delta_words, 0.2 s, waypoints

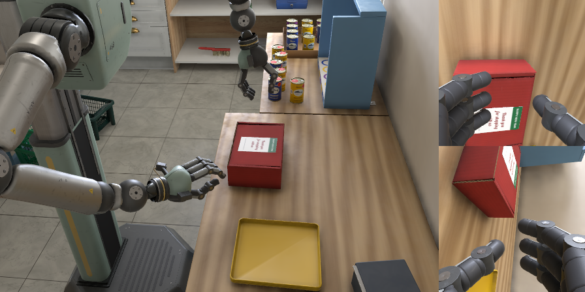R -50 719 864, 82 24 53, 20 -97 13, 15, tips 0 -17 145, 23 16 147, 0 16 146, -23 15 147. L 99 655 1208, 22 96 -14, 96 -24 -15, 44, tips 0 32 145, 23 -30 147, 0 -30 146, -23 -30 146. Base. Camera 1642, -3 58 81, 100 5 0

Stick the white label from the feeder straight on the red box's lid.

R near 1 tipaway 0t500500499i500501500m500500500r500500500 L right 3 up 3 away 10 tipaway 0 open 1t500499500i500500500m500499501r500500500 B500500500
